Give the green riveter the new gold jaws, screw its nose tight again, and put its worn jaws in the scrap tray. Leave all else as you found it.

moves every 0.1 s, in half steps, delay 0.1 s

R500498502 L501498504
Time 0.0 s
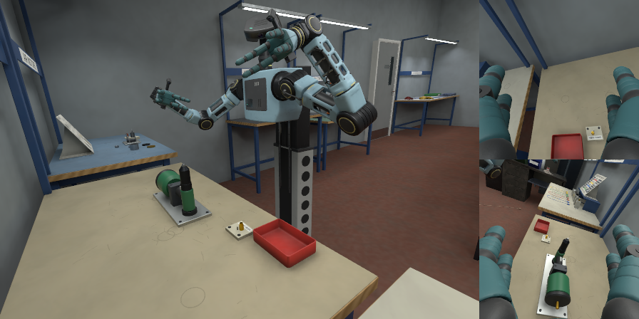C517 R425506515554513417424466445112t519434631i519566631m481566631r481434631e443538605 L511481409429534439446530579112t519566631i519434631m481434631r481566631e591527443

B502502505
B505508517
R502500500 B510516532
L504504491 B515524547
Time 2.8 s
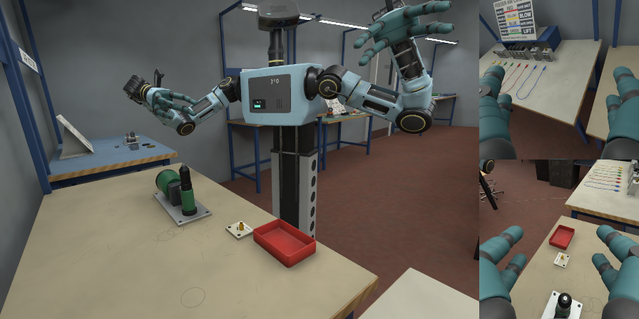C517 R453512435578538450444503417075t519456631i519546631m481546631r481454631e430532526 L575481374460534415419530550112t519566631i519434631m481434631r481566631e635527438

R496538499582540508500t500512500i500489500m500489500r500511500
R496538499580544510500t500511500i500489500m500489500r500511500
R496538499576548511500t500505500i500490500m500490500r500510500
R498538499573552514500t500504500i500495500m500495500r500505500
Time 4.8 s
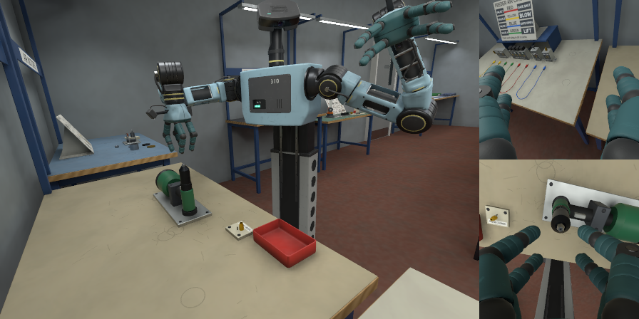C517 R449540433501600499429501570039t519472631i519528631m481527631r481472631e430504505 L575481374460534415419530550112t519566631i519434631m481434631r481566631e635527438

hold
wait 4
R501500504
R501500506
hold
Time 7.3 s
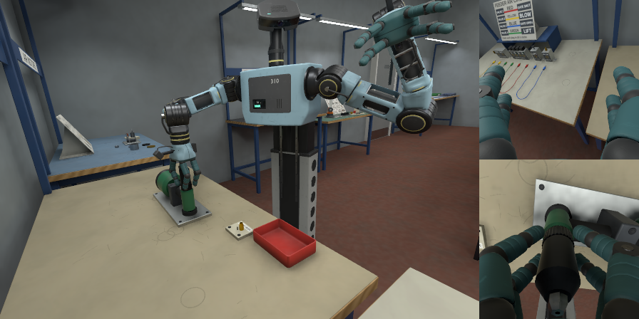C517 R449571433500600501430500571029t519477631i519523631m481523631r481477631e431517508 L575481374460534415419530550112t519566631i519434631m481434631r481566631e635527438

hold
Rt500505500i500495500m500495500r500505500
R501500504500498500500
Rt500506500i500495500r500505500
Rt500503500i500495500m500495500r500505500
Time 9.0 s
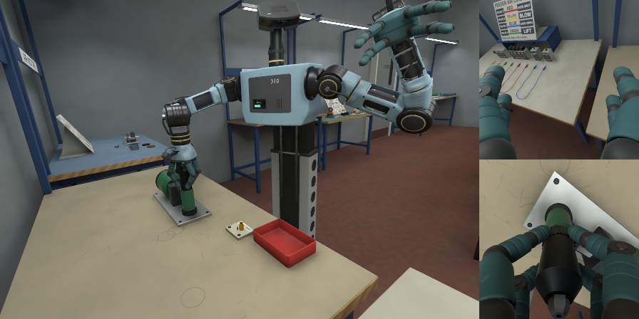C517 R449571434500600501404499528016t520484630i519517631m481507629r481493630e431516508 L575481374460534415419530550112t519566631i519434631m481434631r481566631e635527438

R500496500500358498500i500474487m500483490
R500496500500352500500r500521488
R502496500500352498500i500475488e498484499
R502496501500352498500
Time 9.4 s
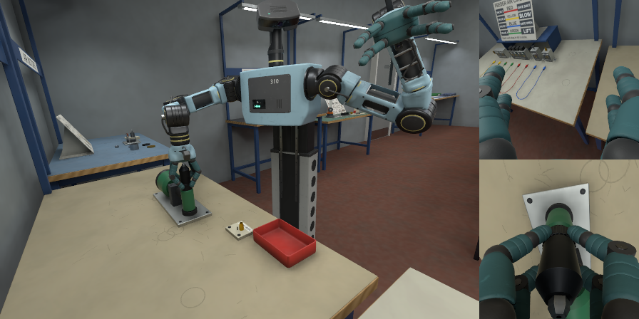C517 R449571434500600501415500448015t520485630i519516631m481506629r481494630e430514508 L575481374460534415419530550112t519566631i519434631m481434631r481566631e635527438

R502496501500352498500
R505496503500352498500
R505496503500352498500e499488496
R505496505500352500500
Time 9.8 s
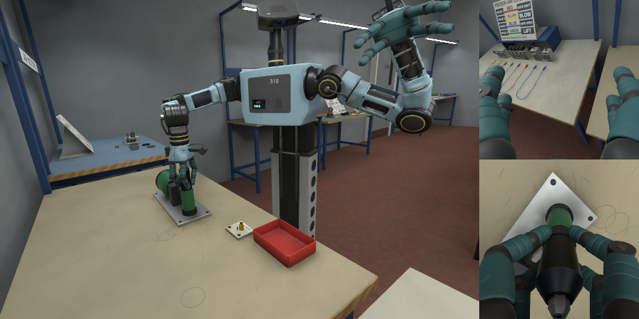C517 R448571433500600500487500401015t520485630i519516631m481506629r481494630e430512508 L575481374460534415419530550112t519566631i519434631m481434631r481566631e635527438

R505496505500352500500
R506496507500352500500r500519489
R506496507500352500500e499488496
R506496509500352500500e499488496
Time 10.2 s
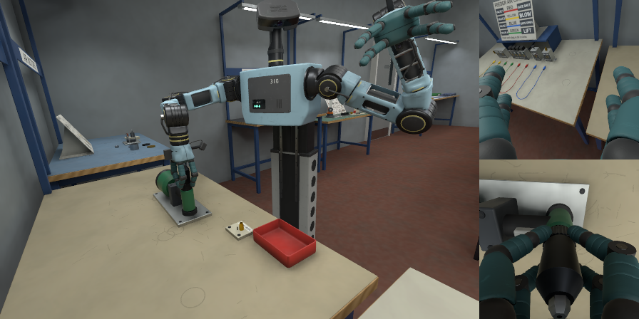C517 R448571433500600500569500427015t519485630i519516631m481507629r481494630e429511507 L575481374460534415419530550112t519566631i519434631m481434631r481566631e635527438

R504496509502352500500e500488498
R505496511502354500500e501492496
R503496512502354500500e501492496
R501496512500352500500i501474487m501482490r501519489e500492498
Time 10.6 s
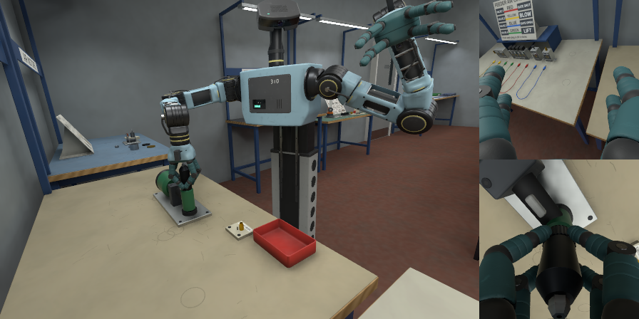C517 R449571432500600500600500507015t519485630i519516631m481506629r481494630e429509507 L575481374460534415419529550112t519566631i519434631m481434631r481566631e635527438

R499496513500352500500e500492498
R498496511500352500500e500492498
R496496511500354500500e500494498
R496496509500362500500e500492498
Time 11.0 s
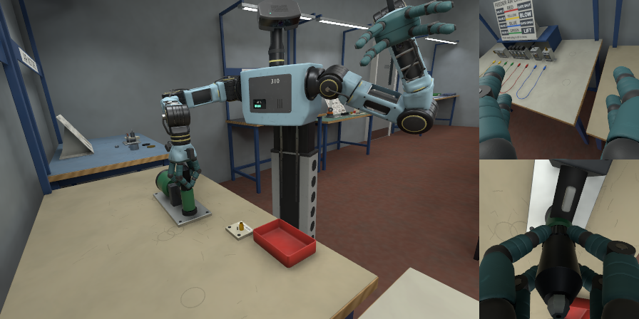C517 R450571433500600500566500575015t519485630i519516631m481506629r481494630e429507507 L575481374460534415419529550112t519566631i519434631m481434631r481566631e635527438

R496496507500402500500e500496500
Ri501475488m501483491r501519490
R493496506500484500500
hold
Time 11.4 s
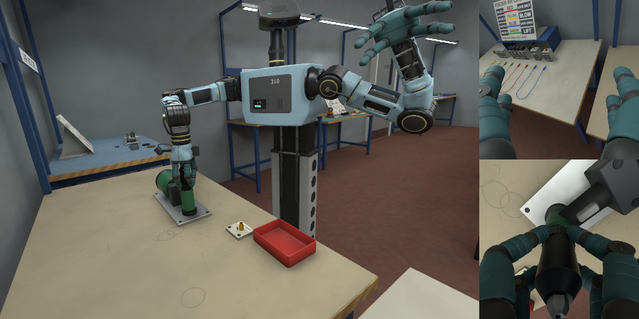C517 R450571433500600500508500600015t519484630i519515631m481506629r481494630e429507507 L575481374460534415419530550112t519566631i519434631m481434631r481566631e635526438

Ri501475487m501484491r501519489
R499500504500500500500
hold
hold
Ri501475487m501484491r501519490
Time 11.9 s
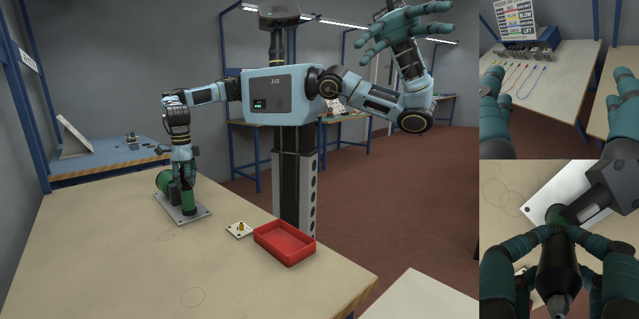C517 R450571433500600500507500600015t520484630i519515630m481506629r481494630e429507507 L575481374460534415419530550112t519566631i519434631m481434631r481566631e635526438

R500498502
Ri501475487m501484491r501519490
Ri501475487m501484491r501519490
Ri501475487m501484491r501519490
Ri500476488m500485491r500517491
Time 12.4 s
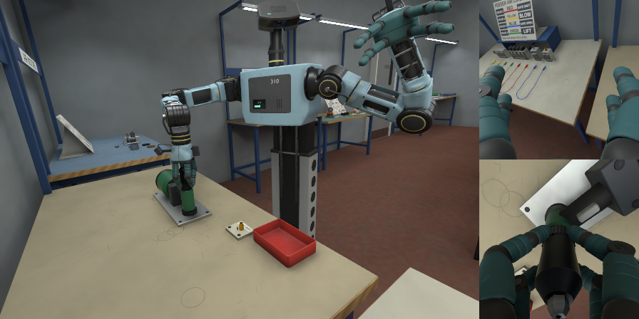C517 R450571433500600500507500600015t520484630i519516631m481506629r481494630e429507506 L575481374460534415419530550112t519566631i519434631m481434631r481566631e635527438

R499498504t499507497i500488495m500493496r500508496
R495498505500502500500t500499500i500501500m500501500r500499500
R493496506500506500500t500498500i500502500m500503500r500497500
R493498506500510500500t500496500i500504500m500505500r500495500
R493498506500524500500t499494500i500505500m500512501r500486500
R495498503500544500500t499494500i500506500m500515501r500484500
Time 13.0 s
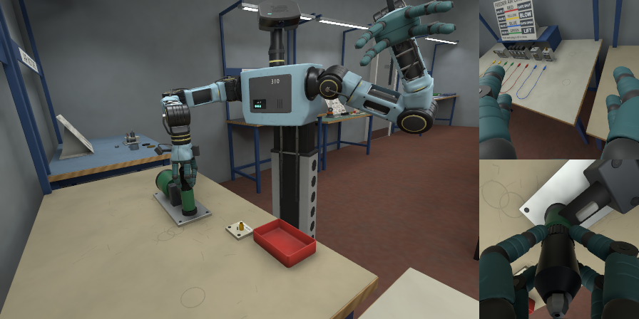C517 R450571433500600500511500599023t520480630i519519631m481510629r481491630e429507507 L576481374460534415419529550112t519566631i519434631m481434631r481566631e635527438

R495498503500574500500t499495501i500502500m500514501r500484500
R499500502500606500500t500500501m500505501r500489500
R500498502500628500500t500503501r500499501e501502498
R502498501500640502500i500499500r500503500
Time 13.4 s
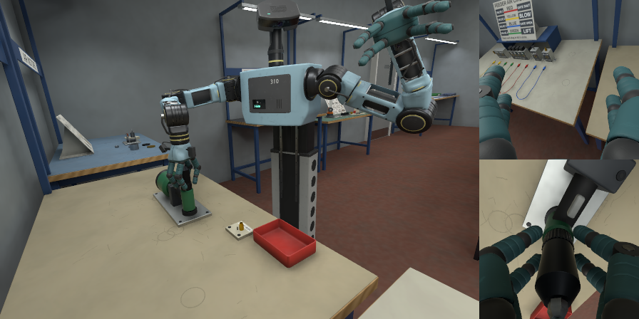C517 R449571433500600500547500588031t519475631i519523631m481523630r481475630e429508507 L575481374460534415419530550112t519566631i519434631m481434631r481566631e635527438

R500498502500642502500m500499500r500505500
R501500504500644500500r500503500
R499500504500644500500e501506498
R499500502500644500500
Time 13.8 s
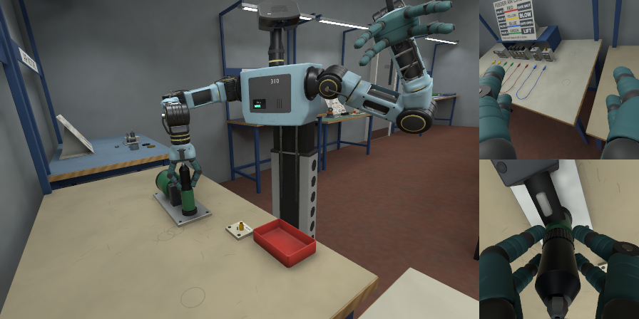C517 R449570433500600500599500512027t519478631i519522631m481522631r481478631e429509507 L575481374460534415419530550112t519566631i519434631m481434631r481566631e635527438

R500500502500642500500
R500498502500642500500
R501498504500644500500e500506502
R499498504500644500500
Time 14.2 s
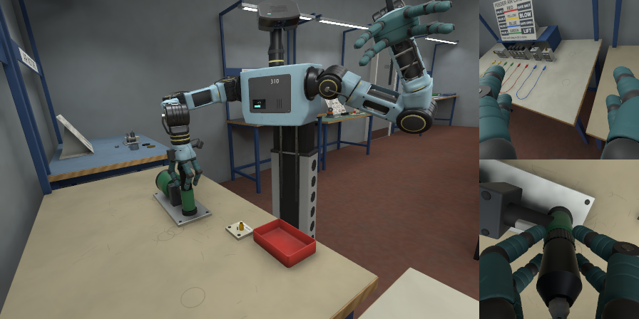C517 R449570433500600500574500432027t519478631i519522631m481522631r481478631e429510507 L575481374460534415419530550112t519566631i519434631m481434631r481566631e635527438

R499500502500644500500
R499500502500642500500
R500500502500642500500e502508500
R501500504500642500500
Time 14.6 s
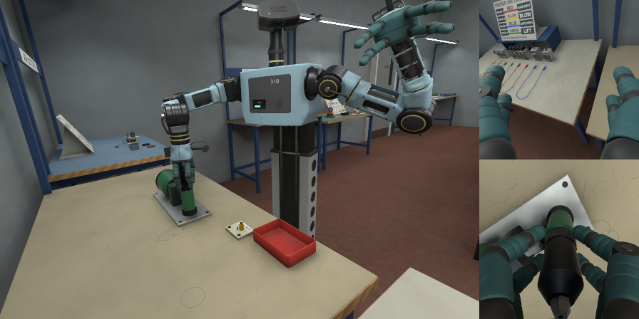C517 R449571433500600501496501400027t519478631i519522631m481522631r481478631e430512507 L575481374460534415419530550112t519566631i519434631m481434631r481566631e635527438

R500498502500644502500
R499498502500644502500
R499498502500644502500e502508501
R501500504498642500500
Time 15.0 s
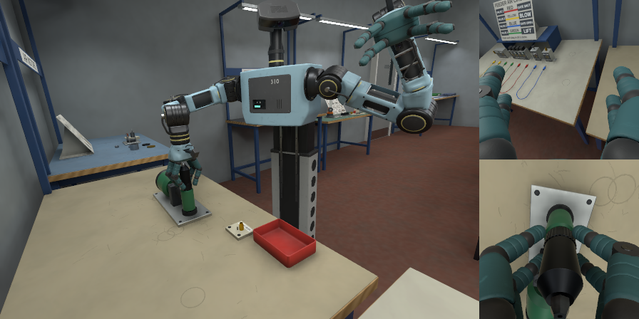C517 R449571433500600501421501439027t519478631i519522631m481522631r481478631e430513507 L575481374460534415419530550112t519566631i519434631m481434631r481566631e635527438

R501498504498642500500
R501500504498644500500
R499500502500644500500e504510499
R499500502500642502500
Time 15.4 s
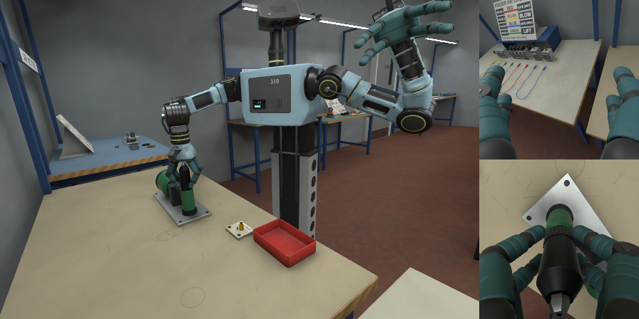C517 R449571433500600500402500521027t519478631i519522631m481522631r481478631e430516508 L575481374460534415419530550112t519566631i519434631m481434631r481566631e635527438

R500498502500612500500
R501498504500566500500
hold
hold
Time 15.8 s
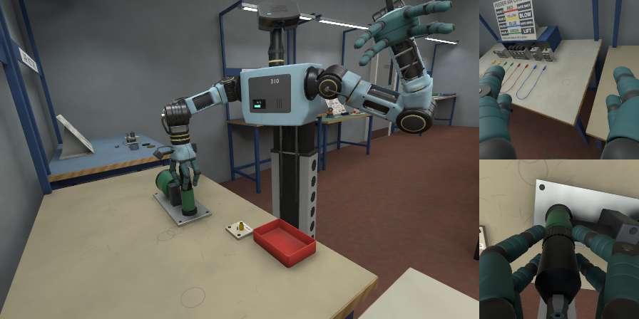C517 R449570433500600500431500573027t519478631i519522631m481522631r481478631e431517508 L575481374460534415419530550112t519566631i519434631m481434631r481566631e635527438

R500500502
R500500502500500500500t500502500r500501500
Rt500506500i500496500m500495500r500505500
R499498502500498500500
Rt500506500i500496500r500505500
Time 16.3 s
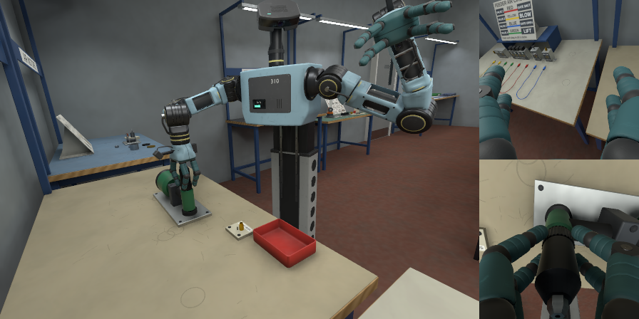C517 R449571433500600500432500574022t519482631i519520631m481520631r481481631e431517508 L575481374460534415419530550112t519566631i519434631m481434631r481566631e635527438

R499498502500496500500t500500499i500496500m500496500r500505500
R501500504500494500500t500499499i500496500m500496500r500505500
R501500504500492500500i500496500m500496500r500500501
R501500504500480500500i500501500m500496500r500499500
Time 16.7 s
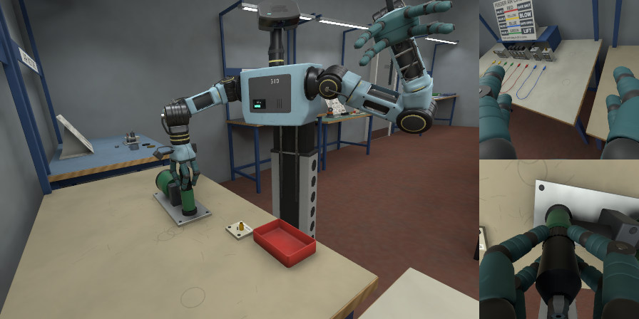C517 R449570433500600501431500572018t519482631i519517631m481516631r481484631e431517508 L575481374460534415419530550112t519566631i519434631m481434631r481566631e635527438

R501498504500462500500i500501500m500495500
R500498502498430500500m500495500
R500498502498396500500t500503499i500492498m500496498r500508497e496486499
R500498502500372500500t500508497i500484494m500490495r500515494
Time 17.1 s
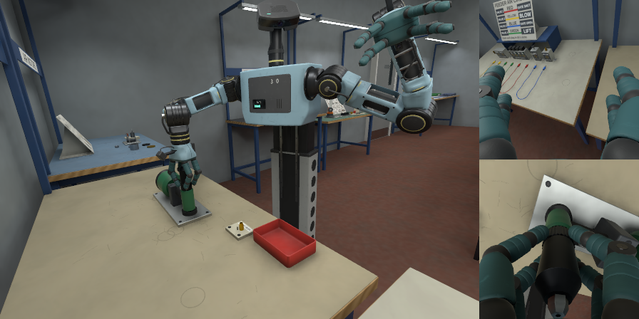C517 R449570433500600500413500549020t519482631i519518631m481512631r481484631e431517508 L575481374460534415419530550112t519566631i519434631m481434631r481566631e635527438

R500498502500360498500t499513495i500478490m500484491r500520491
R500498502500356498500m500484492r500516493
R501498504500356498500i500479491e496486501
R503498503500356500500i500481492r500514494
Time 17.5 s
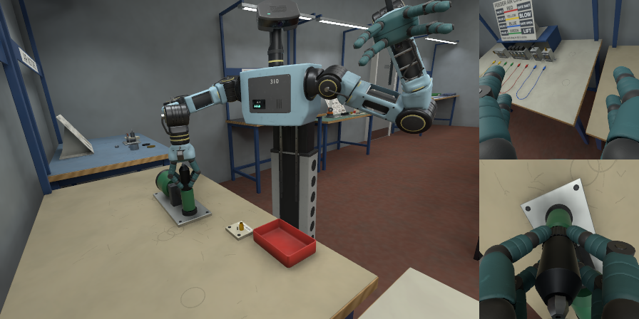C517 R449571433500600500405500468015t519485630i519515631m481510630r481489630e430515508 L575481374460534415419530550112t519566631i519434631m481434631r481566631e635527438

R503498503500356500500
R503496503500356500500
R503498503500356498500e499488496
R503498505500356500500
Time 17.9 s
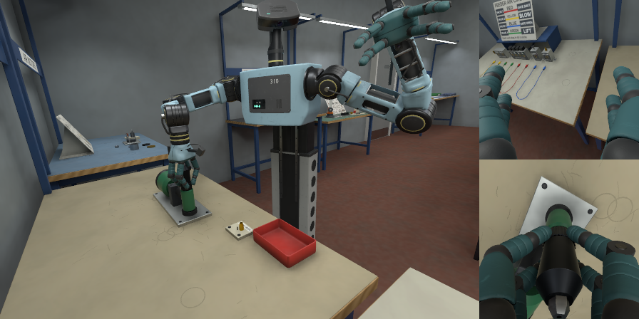C517 R449571433500600500463500407014t519485630i519516631m481510630r481489630e430513508 L575481374460534415419530550112t519566631i519434631m481434631r481566631e635527438

R503496505500356500500
R503498505500356500500
R503498505502356500500e501488494
R504498507502356500500
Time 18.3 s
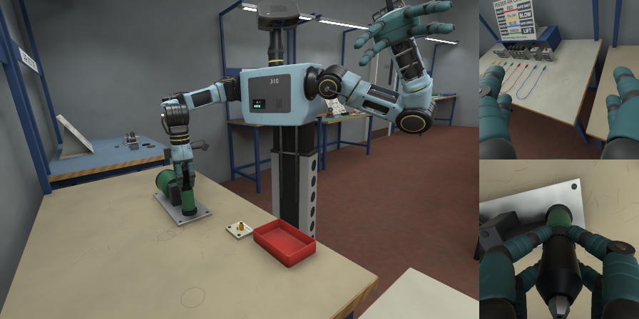C517 R449571433500600499547500412014t519485630i519516631m481510630r481489630e429511508 L575481374460534415419530550112t519566631i519434631m481434631r481566631e635527438

R504498507502356500500t500509497i500479491
R502498508500356500500
R502498508500356500500
R500498508500356500500e500490498
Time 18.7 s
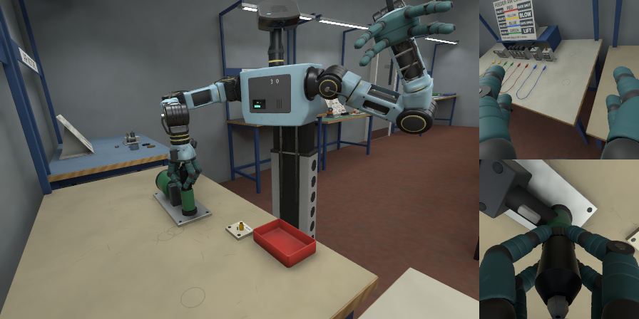C517 R449570433500600500598500480014t519485630i519515631m481510630r481489630e429509507 L575481374460534415419529550112t519566631i519434631m481434631r481566631e635527438

R500498508500356500500e500490498
R498498509500356500500e498488500
R497498507500356500500e500492498
R497498507500356500500
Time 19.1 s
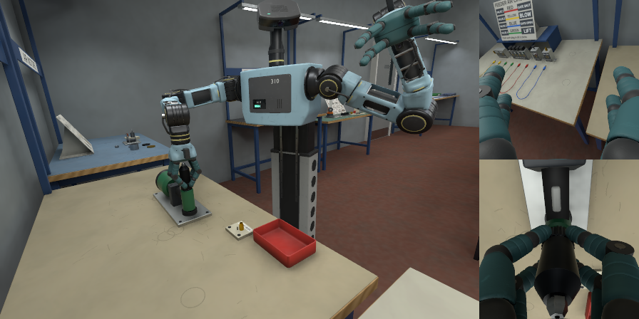C517 R450570433500600500579500562014t520485630i519515630m481509630r481489630e429508507 L575481374460534415419530550112t519566631i519434631m481434631r481566631e635527438

R497498507500358500500
R497498505500388500500
R497498505500434500500
hold
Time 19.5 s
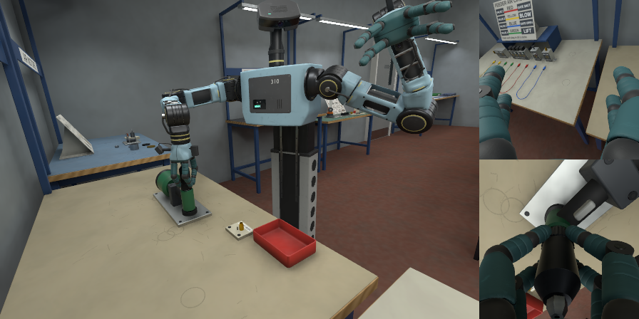C517 R450570433500600500513500599014t520485630i519514630m481509630r481488630e429507507 L575481374460534415419530550112t519566631i519434631m481434631r481566631e635527438

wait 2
Ri500482492m500487494
Rt499505498i500491496m500494497r500507497
R497498505500504500500t500499500i500501500m500501500r500499500
R497498505500508500500t500498500i500502500m500502500r500498500
